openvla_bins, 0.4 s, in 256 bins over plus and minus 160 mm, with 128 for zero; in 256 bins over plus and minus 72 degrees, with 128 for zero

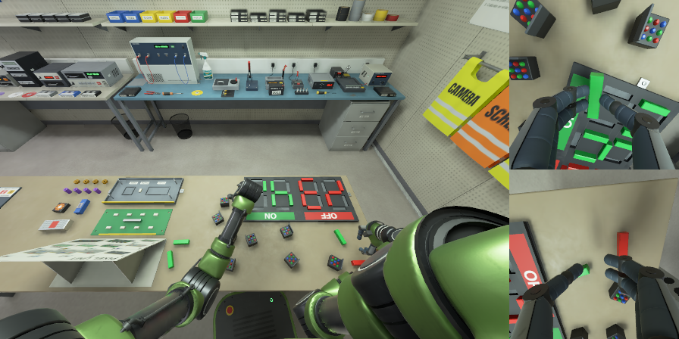R 461 316 728, 0 64 77, 2 77 -64, 30, tips 0 -25 146, 12 23 146, -12 23 147. L -39 172 844, -1 65 76, -28 -73 62, 13, tips 0 16 144, 12 -14 147, -12 -14 147. Base. Camera 1626, 0 -65 -76

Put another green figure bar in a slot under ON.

129 159 114 128 128 128 61 128 128 128 128 128 128 128 128 128 153 136 148 128 140 141 0 128 128 128 128 128 128 128 128 128 128 128 128
